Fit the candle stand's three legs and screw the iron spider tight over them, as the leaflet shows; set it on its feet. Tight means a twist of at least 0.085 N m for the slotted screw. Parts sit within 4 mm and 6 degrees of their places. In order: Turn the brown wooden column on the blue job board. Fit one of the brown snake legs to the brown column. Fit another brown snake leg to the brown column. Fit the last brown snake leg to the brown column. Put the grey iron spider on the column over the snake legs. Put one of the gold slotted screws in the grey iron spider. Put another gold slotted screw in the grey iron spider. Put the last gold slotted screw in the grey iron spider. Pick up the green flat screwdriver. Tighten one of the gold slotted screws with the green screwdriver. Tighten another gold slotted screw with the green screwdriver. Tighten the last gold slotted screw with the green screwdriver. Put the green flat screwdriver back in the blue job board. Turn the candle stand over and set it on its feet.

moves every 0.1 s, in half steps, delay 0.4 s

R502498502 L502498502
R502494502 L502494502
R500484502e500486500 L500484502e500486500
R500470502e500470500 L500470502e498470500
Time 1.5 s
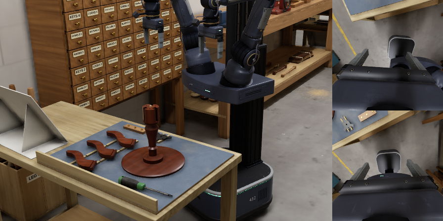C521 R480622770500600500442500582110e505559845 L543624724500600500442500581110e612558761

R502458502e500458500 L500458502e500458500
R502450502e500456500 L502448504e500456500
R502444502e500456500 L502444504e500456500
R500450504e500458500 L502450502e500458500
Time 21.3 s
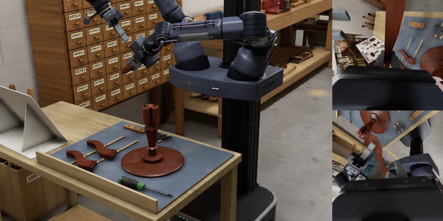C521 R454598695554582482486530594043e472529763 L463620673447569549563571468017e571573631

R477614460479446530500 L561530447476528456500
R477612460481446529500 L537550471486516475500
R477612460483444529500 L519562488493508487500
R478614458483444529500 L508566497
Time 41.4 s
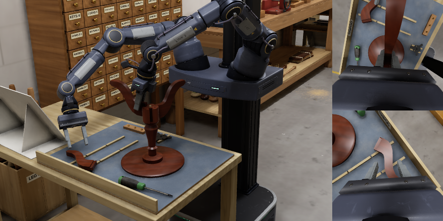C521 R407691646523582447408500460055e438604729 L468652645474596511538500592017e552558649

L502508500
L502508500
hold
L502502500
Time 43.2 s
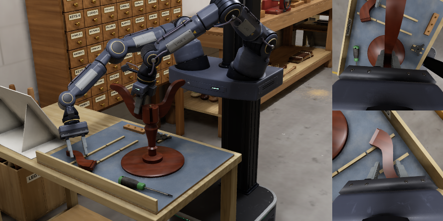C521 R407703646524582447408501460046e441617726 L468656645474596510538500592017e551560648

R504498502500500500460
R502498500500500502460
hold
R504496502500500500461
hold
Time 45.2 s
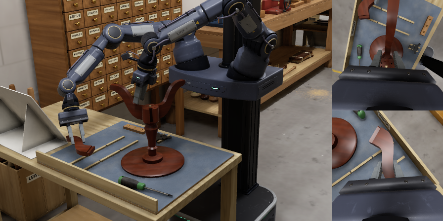C521 R408687648522582447406502466031e437597732 L469643645474596510538500592033e555553650

R565402582518566473500 L509456533495568538500
R565400580520566474500 L509460535492572543500
R565398582520570474500 L507460537488574551500
R567398580520570474500 L509460537483572555500e560542451
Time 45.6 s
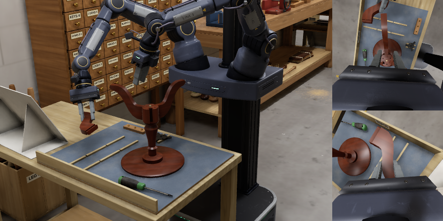C521 R418667661512585449402518507031e442565742 L470625647468593515554505584036e564548650

R575402567518564477500 L509458537481566557500
R584406547516558479500 L509458537479562558503
R597414520512550483500 L507464535479554556500
R609418497509544489500 L503470532479546554500
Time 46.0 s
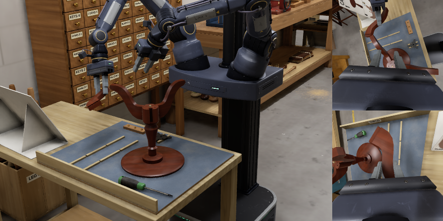C521 R431646679504590457423530556031e462539750 L472617654452582531583531546036e576551643

R608426485509538493500 L495484530482534541500
R604432483507534493500 L485498531488522527500
R577448487504524494500 L473514532495510514500
R551466492502516496500 L467524531
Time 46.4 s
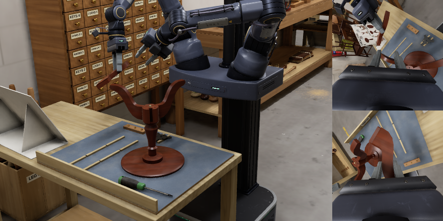C521 R449626689501594465459532585031e483524762 L473608662438565544573568501039e587561633

R522484496 L472524524
R508494499 L483514515500500500500
R502498500500500500500 L493506507
hold
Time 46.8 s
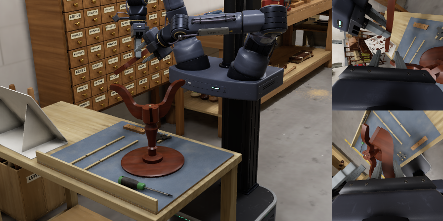C521 R469613686497595470483530594031e491522771 L470608668433555550555582483039e586570629

hold
hold
L497502506500500500497
L491506511
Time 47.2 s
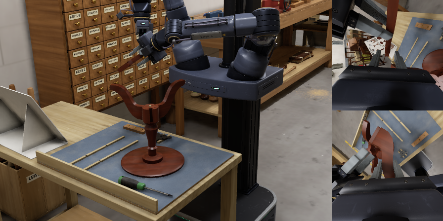C521 R472611685497595470486529595031e491521772 L466611671433555550555582483039e582571629

R502498502 L480514518500502500500
L474520524502504500500
L470524527502504498496
L470524527502502498500
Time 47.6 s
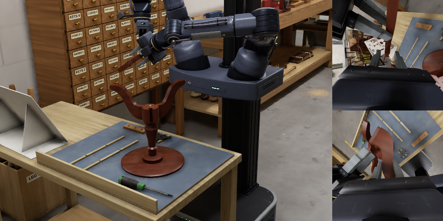C521 R472611685497595470486529595031e491521772 L465612672433555551555582483039e581571629

L478518522502502500500
L489510513500502500468
L497504506
L500500504500500500500
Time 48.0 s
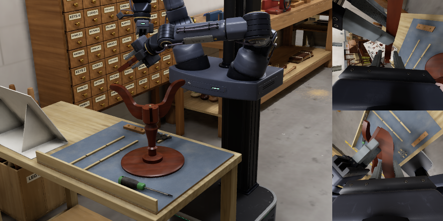C521 R472611685497595470486529595031e491521772 L459617676435555553555582482032e574574630

hold
R504498500500500500515
R504498500500500500511
hold
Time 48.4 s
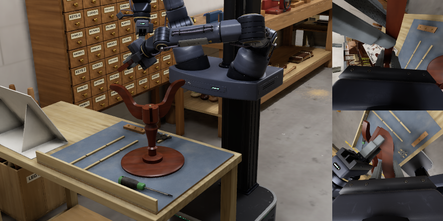C521 R472611685497595470486529595031e491521772 L457619678436555554555582482017e570576630

hold
hold
hold
R502496502
R501482506
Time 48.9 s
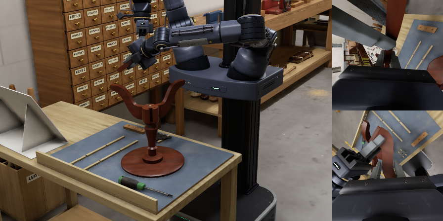C521 R472611685497595470487529595043e491521772 L456619678436555554555582483017e570577630

R501464512
R500442522
R495428532
R474442542 L504498496505492492500
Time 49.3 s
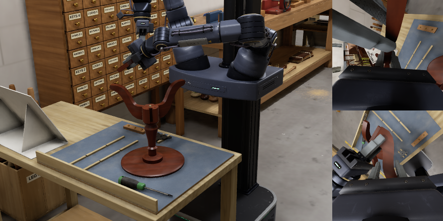C521 R472610685497595470486529595042e491521772 L456619679436555554555582482017e570576630

R451466552 L507500489510484481500
R433490560500496500500 L512500479519468464500
R430506562502490502497 L517502467526454450500
R452530548503476508500 L522502460531440440500
